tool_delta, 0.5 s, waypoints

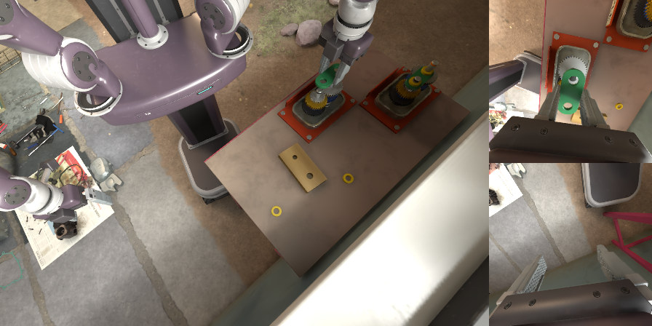R -485 591 89, 0 100 0, 91 0 42, 94. L 186 470 407, 0 100 0, 64 0 -77, 38. Base. Camera 1453, -8 94 34, 100 8 0

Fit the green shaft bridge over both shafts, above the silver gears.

L499500514500499499462 B500500500
